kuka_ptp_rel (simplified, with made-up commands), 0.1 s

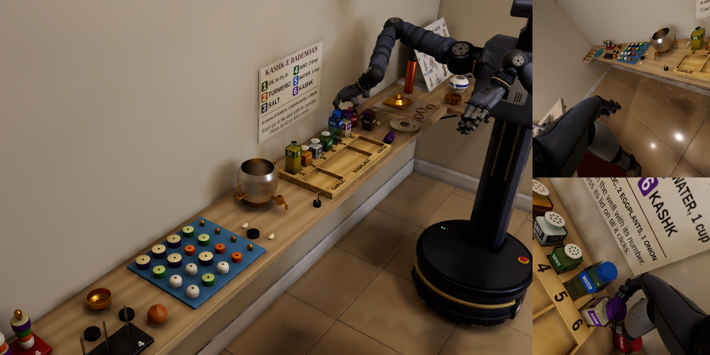R joints 60 105 -78 123 -131 85 -89, 307 -582 141, -22 -9 -97, 37 -93 1, 39, tips 15 20 124, 24 74 125, 6 74 125, -10 43 56, -22 42 51. L joints 86 18 -54 99 60 -102 45, 545 15 367, 0 0 -100, -93 37 0, 96, tips 15 12 123, 21 -106 124, 4 -106 125, -13 -107 122, -28 -104 102. Torso joints 674. Base. Camera 2254 493 1192, -67 -52 -53, -61 79 1

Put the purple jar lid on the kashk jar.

R: PTP_REL {A1 -0.01, A2 0.66, A3 -0.53, A4 0.01, A5 0.10, A6 -1.63, A7 0.37}
R: GRIP(24.3)
L: PTP_REL {A1 0.01, A2 0.01, A3 0.01, A4 0.06, A5 0.01, A6 -0.03, A7 0.04}
